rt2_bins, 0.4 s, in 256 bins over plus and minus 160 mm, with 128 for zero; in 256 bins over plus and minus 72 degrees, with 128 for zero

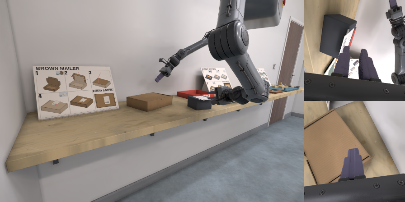R 587 38 1068, 31 65 -69, 90 -43 -1, 0. L 155 63 1013, 83 -52 -19, 24 3 97, 22. Base. Camera -162 943 1179, 64 -73 -23, -75 -66 2

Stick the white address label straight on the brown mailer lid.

0 128 128 128 128 128 128 254 126 109 111 138 119 129 195 128 128 128
